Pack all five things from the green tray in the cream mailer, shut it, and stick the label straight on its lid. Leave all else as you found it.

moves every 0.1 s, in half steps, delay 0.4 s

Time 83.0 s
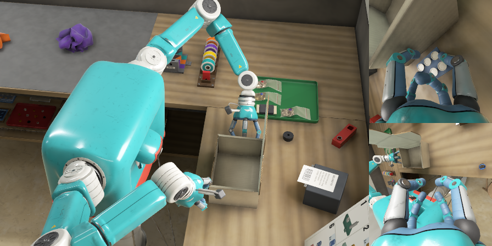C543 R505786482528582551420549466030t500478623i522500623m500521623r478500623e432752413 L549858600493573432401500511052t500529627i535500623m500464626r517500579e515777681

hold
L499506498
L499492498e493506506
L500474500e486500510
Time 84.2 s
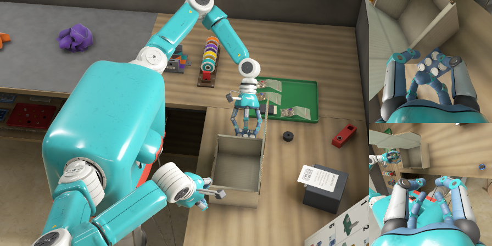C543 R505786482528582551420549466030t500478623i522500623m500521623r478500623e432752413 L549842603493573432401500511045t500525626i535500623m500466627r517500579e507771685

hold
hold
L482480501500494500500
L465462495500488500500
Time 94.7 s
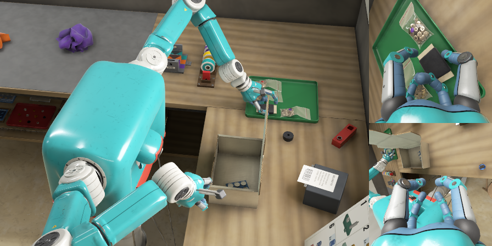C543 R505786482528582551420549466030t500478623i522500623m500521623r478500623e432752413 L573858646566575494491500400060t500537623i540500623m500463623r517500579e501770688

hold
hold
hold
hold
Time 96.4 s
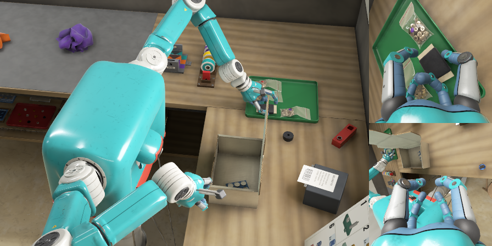C543 R505786482528582551420549466030t500478623i522500623m500521623r478500623e432752413 L573858646566575494491500400060t500537623i540500623m500463623r517500579e501770688

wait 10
Lt500481500m500510502
Lt500483502
Lt500479498m500515498
Lt500476493m500519494
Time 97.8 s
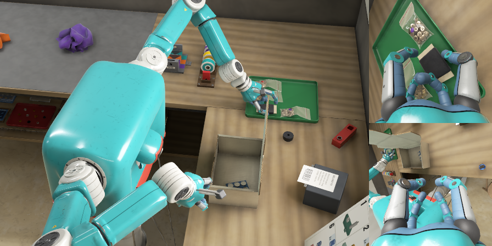C543 R505786482528582551420549466030t500478623i522500623m500521623r478500623e432752413 L573858646566575494491500400060t500537623i540500623m500463623r517500579e501770688

Lt500474491
Lt500474490
Lt500473488m500523494
Lt500473487
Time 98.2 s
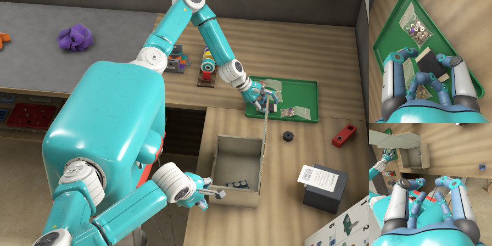C543 R505786482528582551420549466030t500478623i522500623m500521623r478500623e432752413 L573858646566575494491500400044t500523625i540500623m500466625r517500579e500770688

Lt500476488m500528493
hold
hold
hold
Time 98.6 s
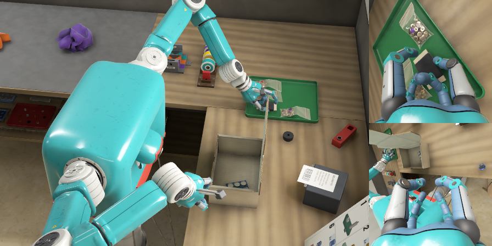C543 R505786482528582551420549466030t500478623i522500623m500521623r478500623e432752413 L573858646566575494491500400043t500515625i540500623m500458626r517500579e501770688

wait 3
L498496501
L496478501
L496454501
L492428502
L488418501
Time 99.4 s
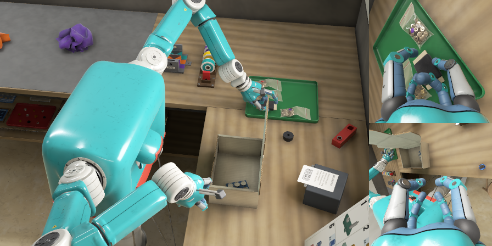C543 R505786482528582551420549466030t500478623i522500623m500521623r478500623e432752413 L573858646566575495491500400043t500513625i540500623m500457626r517500579e500770688

L488430501
L492452500
L496476499
hold
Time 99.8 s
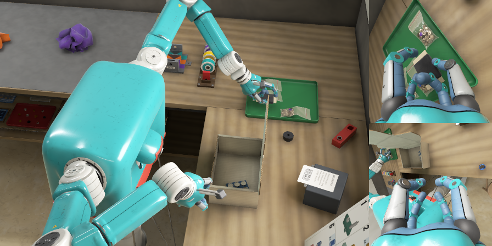C543 R505786482528582551420549466030t500478623i522500623m500521623r478500623e432752414 L572845646566575494491500400043t500513625i540500623m500457626r517500579e492765690

L500498500
hold
hold
hold
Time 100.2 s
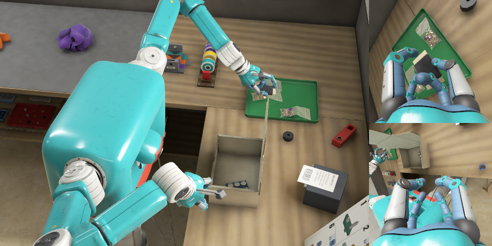C543 R505786482528582551420549466030t500478623i522500623m500521623r478500623e432752413 L571839646565575494491500400043t500513625i540500623m500457626r517500579e488763691

L495488497500510500500
L489480491500520500500
L482474482498528501500
L476474474498534501500e468496505
L472476468500538500500e470498504
L471480465500540500500
L471484463500540500500
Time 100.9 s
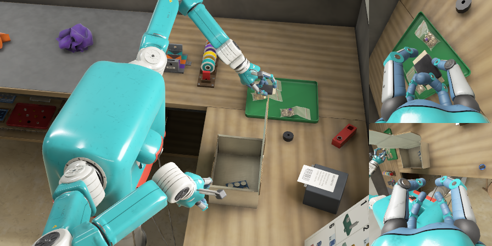C543 R505786482528582551420549466030t500478623i522500623m500521623r478500623e432752413 L569837644564575488482500402043t500513625i540500623m500456626r517500579e484762691

L470484461500540500500
L469486457500538500500
L468486455500538500500
L467488451500540500500
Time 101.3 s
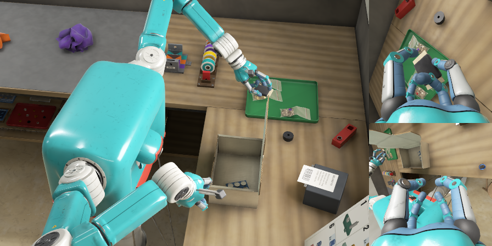C543 R505786482528582551420549466030t500478623i522500623m500521623r478500623e432752413 L563833637558576470455500411043t500513625i540500623m500456626r517500579e479761692

L468488447500540500500
L468488440500540500500
L467490437500538500500
L466492431500538500500
